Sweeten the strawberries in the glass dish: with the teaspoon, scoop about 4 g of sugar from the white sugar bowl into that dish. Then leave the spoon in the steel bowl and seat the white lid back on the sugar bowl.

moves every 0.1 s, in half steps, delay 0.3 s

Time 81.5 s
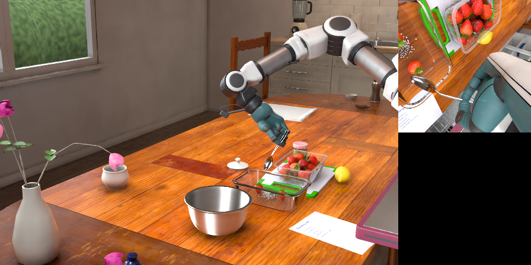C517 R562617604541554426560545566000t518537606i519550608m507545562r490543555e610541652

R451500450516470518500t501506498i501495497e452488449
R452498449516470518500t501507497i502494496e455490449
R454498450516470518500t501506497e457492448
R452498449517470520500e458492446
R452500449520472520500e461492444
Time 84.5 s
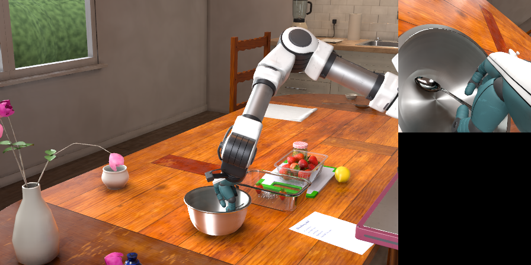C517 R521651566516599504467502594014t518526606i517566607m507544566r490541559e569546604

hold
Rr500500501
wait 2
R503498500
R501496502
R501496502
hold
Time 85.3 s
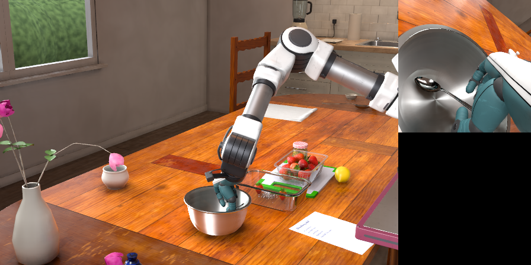C517 R521651566516599504467502594015t518526607i517568608m507543574r490540566e569546604

hold
R502454499
R502412499e529448506
R503392503e539438511
R505406514498500501500e541444517
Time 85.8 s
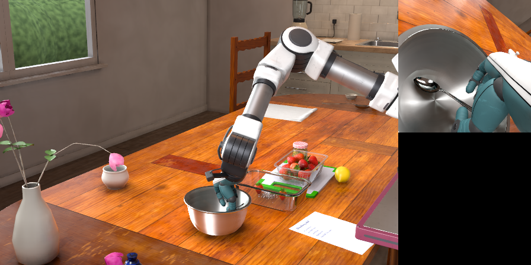C517 R521651566516599504467502594015t518526607i517568608m507543574r490540566e569546604

R509426537495500507500e550448533
R512450562492502509500t500499500i500501500e559456552
R516472585489502512500e566464570
R519486598489504515500t499498500i499502500e574472579
R521492606486504518500i500501500e581476580
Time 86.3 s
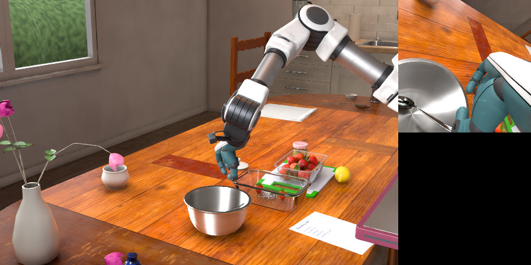C517 R522628572512599502467503594015t518526607i517568608m507543574r490540566e579531608

R521494606486502518500t500498500i500502500e584480578
R520494605488502516500e585484569
R520496605489504518500t500498500i500502500e584490565
R521494606492504518500e584492559
R523494608493504519500e584496554
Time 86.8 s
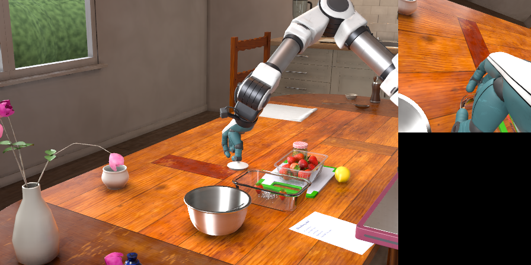C517 R526625598499599490468509594019t517523607i517571608m507543574r490540566e599523628

R521494606494506521500e581498546
R522496603497508521500t500499500e575502543
R520496602500508521500e571506539
R520496602501508523500e569510536
R520496602504508523500e566514535
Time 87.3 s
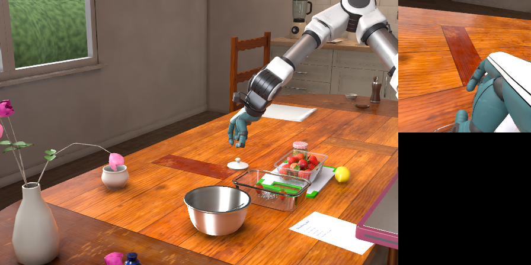C517 R530624626481597483471511595021t517522607i517572608m507543574r490540566e621521643

R522494603505510524500e563520535
R522494601505510524500e561526537
R523496602508512525500
R522498601508512525500
R519504595507510523500
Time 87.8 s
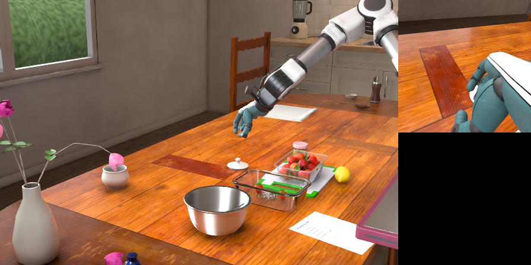C517 R534624653461591487477504597022t517521607i517572608m507543574r490540566e639524652

R518518578507508520500
R515536556506508516500
R514558531504506510500e532606555
R511576509502502506500e531634560
R509592495e522642552
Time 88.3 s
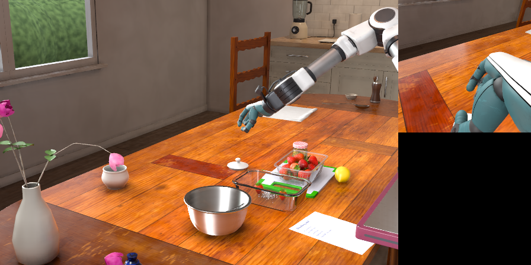C517 R538626678443582496485495599022t517521607i517572608m507543574r490540566e653535662

R507590486
R505560488
R502520493
hold
hold
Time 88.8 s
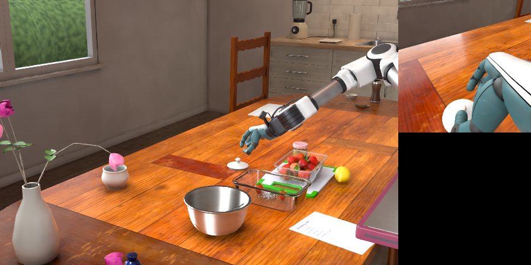C517 R540648680440580497487494599022t517521607i517572608m507543574r490540566e658564675

hold
hold
hold
R500494497
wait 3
R494516505501502502500
R488534513
R488540513
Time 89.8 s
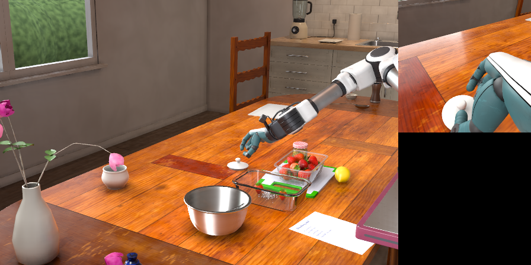C517 R540649679440580497487493599022t517521607i517572608m507543574r490540566e658567676

R488532508500500500500
R487526503
R487518501
R493510498
hold
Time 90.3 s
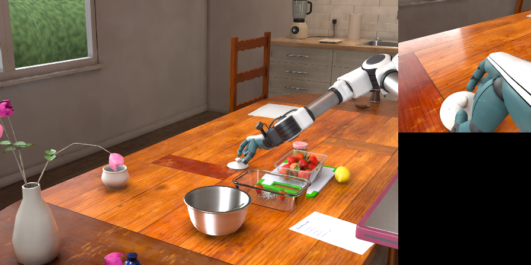C517 R537656682440580498488493599022t517521607i517572608m507543574r490540566e656574677

hold
Rt500505500i500495500
hold
Ri500495500
Rt500502500i501495500
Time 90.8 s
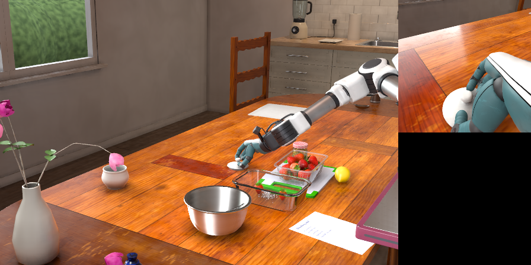C517 R536660682440580498488493599022t517521607i517572608m507543574r490540566e654577677

Rt500502500i501495500
Rt501502500i501495500
Rt500503499i500500499
Rt500504499
Rt500504500
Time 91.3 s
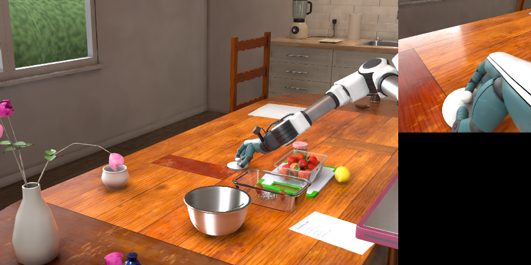C517 R536659682440580498488493599012t517527607i518564608m507543574r490540566e654577677

Rt500504500
hold
Rt500503500
Rt499500499i500498499
Rt500502498i501495498m500500498r500500497
Rt500504498i501493498m500500497
Rt500502499i500496499m500500497r500500497
Rt500501500i500499500m500500497r500500497
